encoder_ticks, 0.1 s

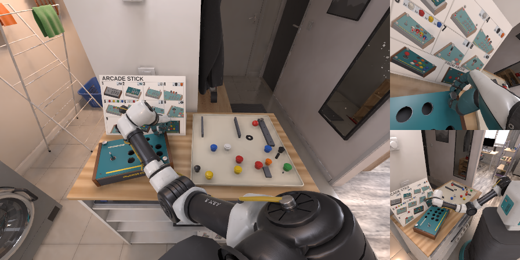R joints 41 -7 72 -37 -91 54, 602 -265 76, 0 0 -100, 52 -85 0, 15, tips 17 32 124, 24 63 125, 6 62 125, -10 42 56, -22 42 51. Torso joints 364. Base. Head -38 42. Camera 73 -54 611, 57 -46 -69, -61 -79 2
2513,1973,2868,1626,1015,2665,15,17,32,124,24,63,125,6,62,125,-10,42,56,-22,42,51,364,0,0,2048,1617,2526

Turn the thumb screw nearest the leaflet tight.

2463,2016,2989,1798,1069,2384,22,17,28,124,24,67,125,6,66,125,-10,43,56,-21,42,50,364,0,0,2048,1617,2526
